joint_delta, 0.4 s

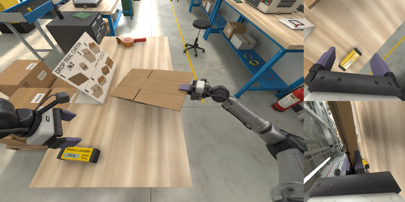R joints 11 60 -11 113 -81 33 53, 529 -324 171, 69 68 -24, -17 -17 -97, 8. L joints 102 55 -93 118 -72 69 -20, 461 174 249, 6 -42 -91, -99 -14 0, 94. Torso joints 280. Base. Head -22 55. Camera 227 -27 618, 53 -22 -82, -38 -93 0

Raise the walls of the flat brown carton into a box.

R653517424540201569885493 L501500501499501501500500 B500500500
